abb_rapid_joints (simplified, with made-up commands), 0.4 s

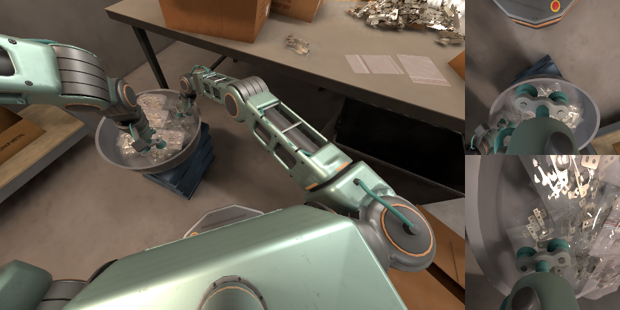R joints 96 -17 7 33 -21 -48 25, 707 69 514, 9 38 -92, -20 91 36, 0. L joints 148 17 39 124 38 -32 7, 430 154 676, 0 0 -100, 0 100 0, 40. Torso joints 308. Camera 113 -17 1091, 47 -13 -88, -27 -96 0
T_ROB_R: MoveAbsJ [95.6,-17.4,7.3,32.8,-21.3,-48.2,24.6], v10, fine, tool0;
T_ROB_R: g_MoveTo 0.0;
T_ROB_L: MoveAbsJ [147.5,16.9,39.2,123.9,38.4,-31.6,6.5], v10, fine, tool0;
T_ROB_L: g_MoveTo 40.0;
Set_torso [307.8];

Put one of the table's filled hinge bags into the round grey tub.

T_ROB_R: MoveAbsJ [93.9,-17.5,7.1,31.4,-20.9,-48.2,24.1], v30, fine, tool0;
